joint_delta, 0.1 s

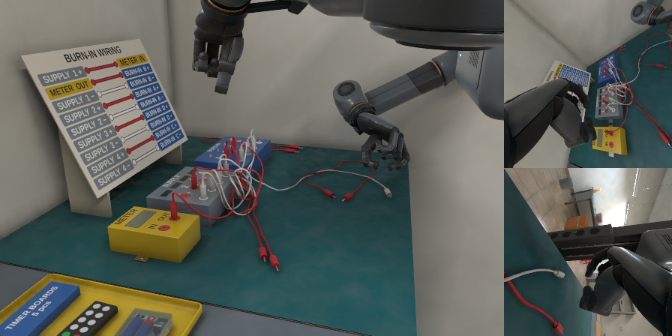R joints -19 65 -17 104 -67 95 7, 234 -233 68, 4 71 -70, -95 25 20, 8, tips 17 29 108, 25 63 109, 6 44 75, -13 40 67. L joints 52 79 -46 136 78 -51 8, 502 99 292, 17 -1 -99, -48 87 -9, 7, tips 17 -30 108, 25 -63 109, 6 -44 75, -13 -40 66. Torso joints 701. Base. Camera 252 762 424, 26 -90 -35, -96 -28 0

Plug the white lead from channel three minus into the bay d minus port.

R482501516495490521480501t500500500i500501500m500500500r500500500 L500500499500499500500501t500500500i500500500m500500500r500500500 B500500500
